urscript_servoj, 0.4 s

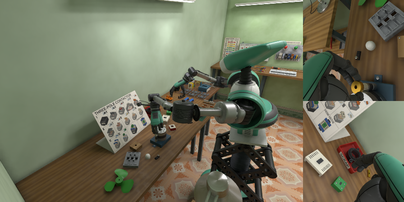R joints 59 54 -39 122 59 -85 31, 493 -170 1008, 1 0 -100, 94 34 0, 88, tips 15 -5 125, 24 98 125, 7 98 126, -10 40 66, -21 39 59. L joints 106 37 -108 84 94 -107 157, 507 234 918, -4 -19 -98, 42 -89 15, 18, tips 15 -27 124, 24 -60 125, 6 -60 125, -10 -40 63, -21 -39 57. Torso joints 242. Base. Camera 112 1028 1578, 42 -79 -44, -89 -45 -4
servoj([1.0277, 0.9445, -0.6780, 2.1257, 1.0330, -1.4824, 0.5486]) # right
rq_move(22) # right
set_thumb([0.015, -0.005, 0.125]) # right
set_index([0.024, 0.098, 0.125]) # right
set_middle([0.007, 0.098, 0.126]) # right
set_ring([-0.010, 0.040, 0.066]) # right
set_little([-0.021, 0.039, 0.059]) # right
servoj([1.8541, 0.6515, -1.8858, 1.4641, 1.6382, -1.8624, 2.7365]) # left
rq_move(207) # left
set_thumb([0.015, -0.027, 0.124]) # left
set_index([0.024, -0.060, 0.125]) # left
set_middle([0.006, -0.060, 0.125]) # left
set_ring([-0.010, -0.040, 0.063]) # left
set_little([-0.021, -0.039, 0.057]) # left
set_torso([0.242])
set_base([0.000, 0.000, 0.0000])

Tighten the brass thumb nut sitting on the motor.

servoj([1.0280, 0.9434, -0.6789, 2.1255, 1.0319, -1.4830, 0.5491]) # right
rq_move(21) # right
set_little([-0.021, 0.040, 0.059]) # right
servoj([1.9202, 0.7517, -1.9404, 1.6927, 1.4488, -1.7153, 2.4625]) # left
rq_move(247) # left
set_thumb([0.016, -0.037, 0.122]) # left
set_index([0.023, -0.054, 0.124]) # left
set_middle([0.006, -0.056, 0.124]) # left
set_ring([-0.010, -0.040, 0.059]) # left
set_little([-0.021, -0.040, 0.053]) # left
set_base([0.000, 0.000, -0.0003])
